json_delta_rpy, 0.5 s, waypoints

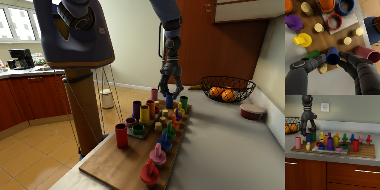R 662 -372 96, 0 0 -100, -71 71 0, 35, tips 0 -30 177, 15 27 179, -15 28 178. Base. Camera 617 -1074 365, -15 92 -37, 99 15 -2

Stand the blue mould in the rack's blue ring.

{"arm": {"position": {"x": -0.2, "y": -1.5, "z": 10.4}, "rotation": {"roll": -0.2, "pitch": -0.3, "yaw": 1.5}, "grip": 0.11, "thumb": {"thumb_x": 0.0, "thumb_y": 9.5, "thumb_z": -2.2}, "index": {"index_x": 0.0, "index_y": -7.7, "index_z": -2.2}, "middle": {"middle_x": 0.0, "middle_y": -5.4, "middle_z": -0.7}}}
